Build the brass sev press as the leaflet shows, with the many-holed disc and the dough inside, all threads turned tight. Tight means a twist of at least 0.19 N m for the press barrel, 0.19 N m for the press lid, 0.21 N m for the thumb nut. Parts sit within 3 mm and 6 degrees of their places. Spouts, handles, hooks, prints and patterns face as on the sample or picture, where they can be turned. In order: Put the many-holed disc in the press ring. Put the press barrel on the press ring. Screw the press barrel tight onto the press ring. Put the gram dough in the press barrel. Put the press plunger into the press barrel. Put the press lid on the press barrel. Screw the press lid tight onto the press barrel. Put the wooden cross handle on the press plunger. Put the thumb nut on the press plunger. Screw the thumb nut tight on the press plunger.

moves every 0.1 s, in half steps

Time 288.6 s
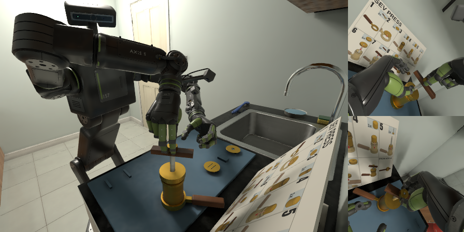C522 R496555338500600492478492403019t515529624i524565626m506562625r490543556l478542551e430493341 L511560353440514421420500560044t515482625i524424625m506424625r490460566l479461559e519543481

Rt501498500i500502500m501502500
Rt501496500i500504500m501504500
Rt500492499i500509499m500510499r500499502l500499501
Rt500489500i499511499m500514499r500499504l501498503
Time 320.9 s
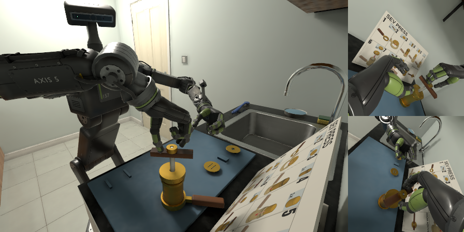C522 R496553337500600500585500553041t515519625i523575626m507575625r490540566l479539560e401509322 L521556366440514421420500560044t515482625i524424625m506424625r490460566l479461559e518548495

R499498502500478500500
R499498502500488500500
hold
hold
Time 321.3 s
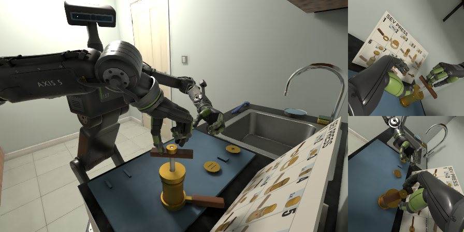C522 R496553336500600500579500561041t515519625i523575626m507575625r490540566l479539560e403510322 L521556366440514421420500560044t515482625i524424625m506424625r490460566l479461559e518548495

R499482504t500497500i500502500m499503500
R497466505500502500500t500490500i500509500m499510500e505480505
R492460508500512500500
R484464512500524500500m500506500
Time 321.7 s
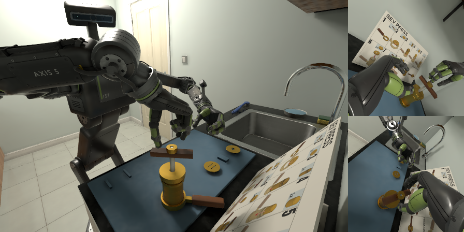C522 R496547337500600500581500558055t514512625i524582626m506583625r490540566l479539560e402507323 L521556366440514421420500560044t515482625i524424625m506424625r490460566l479461559e518548495

R478466513500528500500
R477466514500530500500
R478466513500530500500
R480464513500530500500
